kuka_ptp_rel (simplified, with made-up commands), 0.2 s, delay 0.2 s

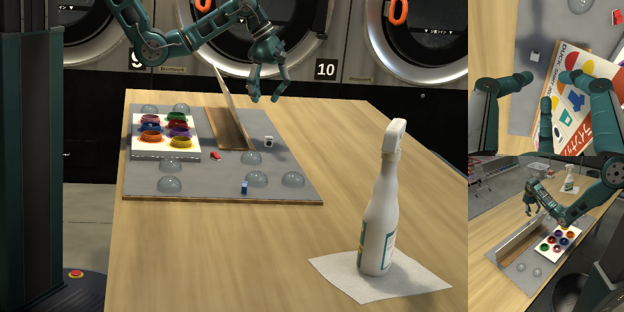R joints -34 26 99 -10 -88 -168, 488 252 152, -1 -1 -100, -95 -32 2, 43, tips 0 -30 152, 26 15 153, -26 15 153. Torso joints 696. Base. Camera 1205 -1396 560, -41 86 -31, 89 45 8

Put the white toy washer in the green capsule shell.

PTP_REL {A1 0.47, A2 0.74, A3 -7.07, A4 0.05, A5 6.59, A6 0.49}
GRIP(43.8)
